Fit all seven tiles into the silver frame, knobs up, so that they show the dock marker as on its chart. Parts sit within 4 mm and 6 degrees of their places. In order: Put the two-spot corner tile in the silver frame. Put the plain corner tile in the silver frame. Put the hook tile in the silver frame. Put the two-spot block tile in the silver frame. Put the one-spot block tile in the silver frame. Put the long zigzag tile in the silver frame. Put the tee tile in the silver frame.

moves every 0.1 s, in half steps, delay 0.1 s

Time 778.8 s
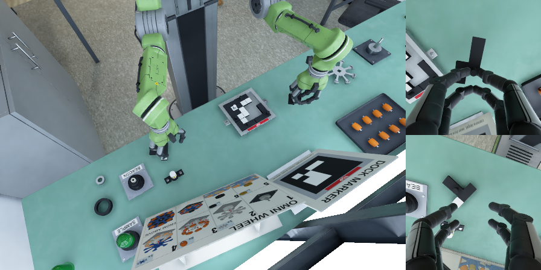C565 R458681325501600501571499571057t518463647i518536647m482537647r482463647e454616402 L583677369500600501600500499006t518511645i518488645m482495643r482505643e551623437

R447520485499520503500 L382512520502424503500t500481490i500529484m500521488r500479488
R475514495 L386514520502432503500i500528484
R493508500 L398516519501444502500t500482491i500527485m500520489r500480489
L424520516499460503500m500519489r500481489
R501500502498500501500 L454522511499476503500
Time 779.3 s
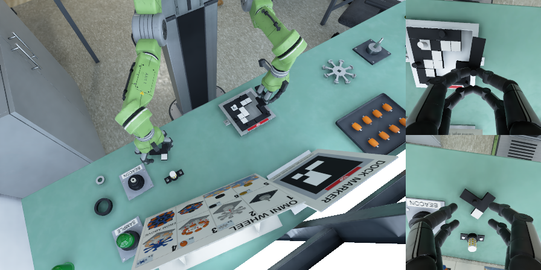C565 R448685322500600501579499562057t518463647i518536647m482537647r482463647e453616398 L554680374500600502583500555007t518511646i518489646m482495643r482505643e543624448

L479516504499488503500
L492510503501496502500
Li500526486m500519490r500481490
hold
Lt500483492
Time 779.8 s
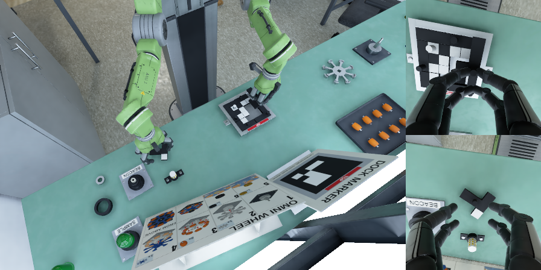C565 R448685322500600500579500562057t518463647i518536647m482537647r482463647e453616398 L550683375498600502579500562007t518511646i518489646m482495643r482505643e542625450

hold
hold
Li500525487m500518490r500482490
R501498502 L502500503
Lt500484492i500524488m500517491r500483491
hold
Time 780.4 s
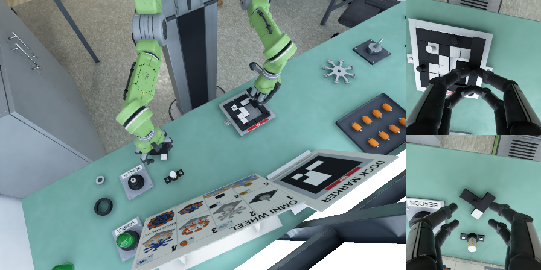C565 R448685322500600500579500561057t518463647i518536647m482537647r482463647e453616398 L550683375498600502579500562007t518511646i518489646m482495643r482505643e542625450

Lm500516491r500484491
R501498502
hold
L501504502
L501514502501498502500
L501520502
L501518502
L501512502
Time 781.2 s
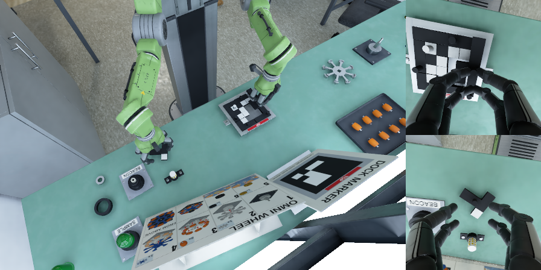C565 R449685322500600500579500561057t518463647i518536647m482537647r482463647e453616398 L550685375498600502578500562007t518511646i518489646m482495643r482505643e542625450

L499508503
L499506503
L499504503
L501506502
L502508503
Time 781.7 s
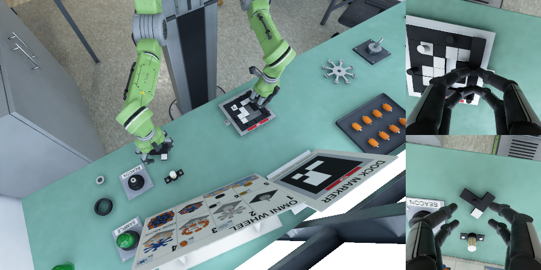C565 R449685322500600500579500561057t518463647i518536647m482537647r482463647e453616398 L550688375497600502578501562007t518511646i518489646m482495643r482505643e542625450

L502508503
L501506504
hold
hold
hold
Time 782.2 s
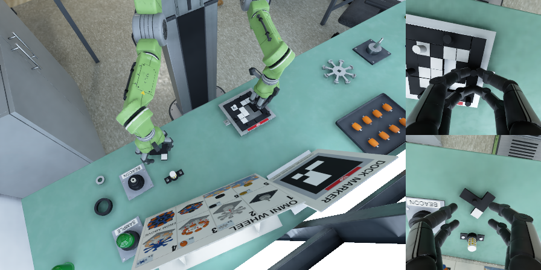C565 R449685322500600500579500561057t518463647i518536647m482537647r482463647e453616398 L551690375497600502578501562007t518511646i518489646m482495643r482505643e542625450

R502508503t500506500i500494500m500494500r500506500 L501502502t500492497i500513495m500509496r500491496
R504518502t500511500i500489500m500489500r500511500 Lt501500500i500501500m500501500r500499500
R504524502t500512500i500488500m500488500r500512500 Lt500501500i500499500m500499500r500501500
R504524502t500512500i500487500m500488500r500512500 L499496503t500501500i500499500m500499500r500501500
R502520503t500512500i500487500m500487500r500512500 L499494503t500502499i500498499m500498499r500502499
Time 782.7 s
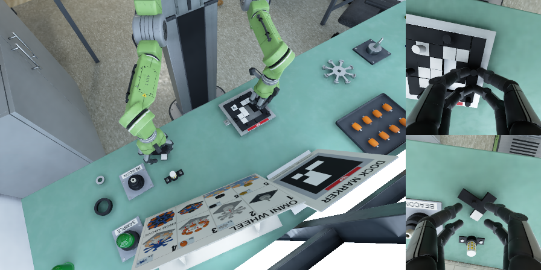C565 R449689322500600500579500561036t518474647i518526647m482527647r482473647e453617398 L551690375497600502578501562011t519513646i518487646m482493644r482507644e542625450

R501512502t500512500i500487500m500487500r500512500 L499490503t500502500i500498500m500498500r500502500
Rt500503499i500497499m500497499r500503499 L501478502t500509500i500491500m500489501r500511501
Rt500508497i500487495m500487495r500513495 L507464503t500514501i500486501m500482503r500518503
Rt500502500i500497500m500497500r500503500 L530450506t500518500i500482500m500477502r500523502
Rt500503501i500497501m500497501 L560444515t500515500i500484500m500479501r500520501
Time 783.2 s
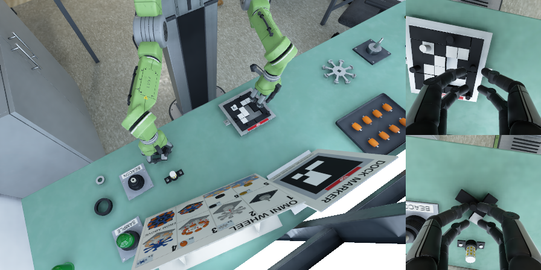C565 R449691322500600500579500561013t518485646i518514646m482515646r482485646e453618398 L551686375497600502578501562026t519522646i518479646m482484645r482516645e542625451

Rt500497501i500503501m500500502r500500502 L595450521499500498500i500489500m500486501r500514501
R501498502500502500500t500509496i500485493m500488494r500512494 L617462526
R502486503t500519490i500472484m500474485r500526485 L616472527499500498500
R507470503500504500500t500525487i500466480m500470481r500530481 L606478523
R527454511498512501500i500468482m500474485r500525485 L604484523499500496500
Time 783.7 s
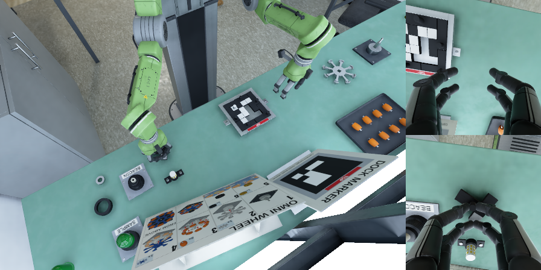C565 R450690322500600500580500561007t518488646i518511645m482505643r482494643e453618398 L577674381497600501578502562057t519536646i518464647m482464647r482536647e545623449

R553444523500520500500t500524487i500467480m500474484r500526484 L604492523
R581452535500526500500i500467481r500526485 L584498522
R602464543500532500500t500523488i500468481m500475485r500525485 L558498515
R613478548500536500500t500522488i500469482m500476485r500524486 L527500508
R614484550501540497500t500521489i500470483m500477486r500523486
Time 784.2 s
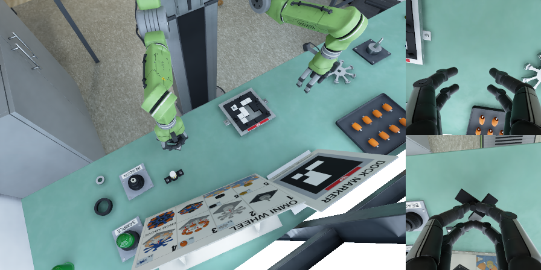C565 R468678329499600499591501542007t518488646i518511645m482505643r482495643e455617405 L598673385499600500578501562057t519536646i518463647m482464647r482536647e551622445

R613492552501542497500t500520490i500471484m500478487r500522488 L498500501
R612496551501542497500i500472485m500479488r500521488 L497498499499500498500
R613498552501542497500
R612498553501542497500t500519490m500480488
R613500555501542497500t500519491i500473486r500520489
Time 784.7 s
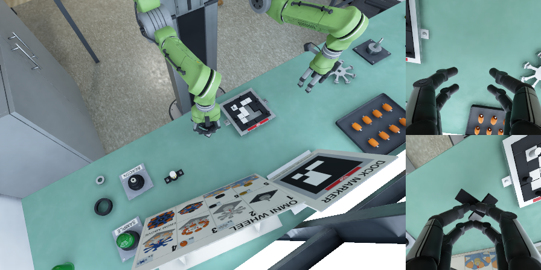C565 R497677342499600499600501507007t518488646i518511646m482505643r482495643e456618407 L598673385500600500578500562057t519536646i518463647m482464647r482536647e551622444

R612502558501542497500
R612506561499540496500
R610508562499538496500t500518491m500481489
R601512558502532496500i500474487m500481490r500519490
R590514553502526496500i500475487m500482490r500518490
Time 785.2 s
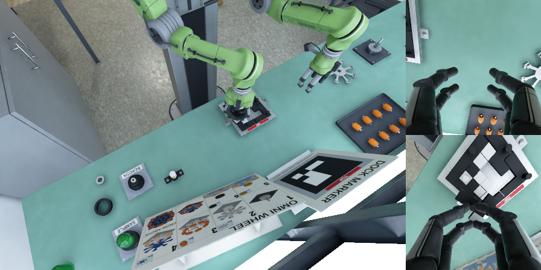C565 R526678356499600498596500472007t518488646i518511646m482505643r482495643e463620404 L598673385500600500578500562057t519536646i518463647m482464647r482536647e551622445

R565518541501518497500
R541518526501512497500t500517492r500518491
R518516512
Ri500476488m500483491r500517491
R497502502t500516492
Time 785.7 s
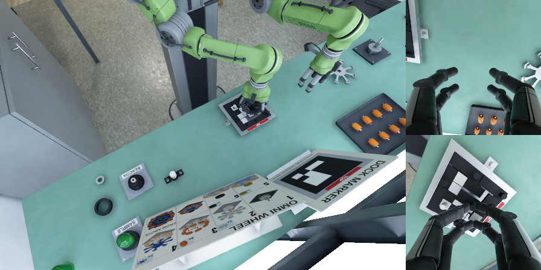C565 R539683363500600499592500460007t518488646i518511646m482505643r482494644e471620401 L598673385499600500578500562057t519536646i518463647m482464647r482536647e551622445

R496500501m500484491
Ri500477488r500516491
hold
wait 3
L496498501
R497500499
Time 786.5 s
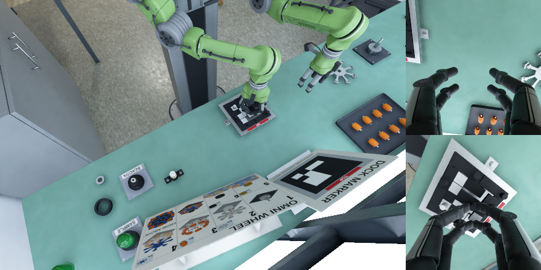C565 R539683363500600499592499460007t518488646i518511646m482505643r482494643e471621402 L598673385499600500578500562057t519536646i518463647m482464647r482536647e551622445

hold
hold
R498498501
R498502501498500501500
R499510503496498501500
R499516503496496501500
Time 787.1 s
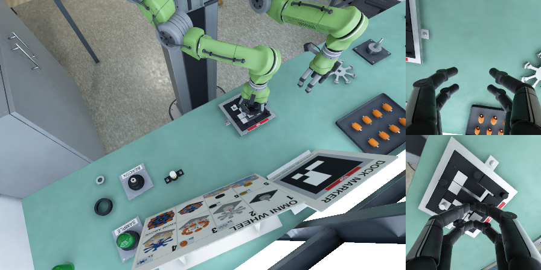C565 R539684363500600498592499461007t518488646i518511646m482505643r482494643e471621401 L598673385499600500578500562057t519536646i518463647m482464647r482536647e551622445

R499518503
R498514501
R498508501
R498504501
R498504501
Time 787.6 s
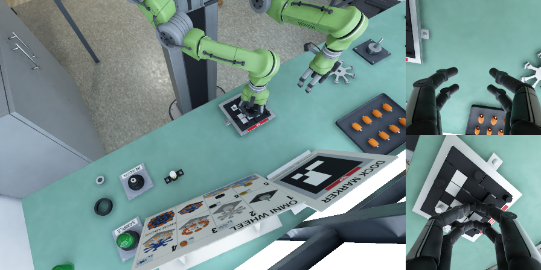C565 R539687363500600497593499462007t518488646i518511646m482505643r482494643e471621402 L598673385499600500578500562057t519536646i518463647m482464647r482536647e551622445

R498506501
R498508501
R498508501
R498506501
hold
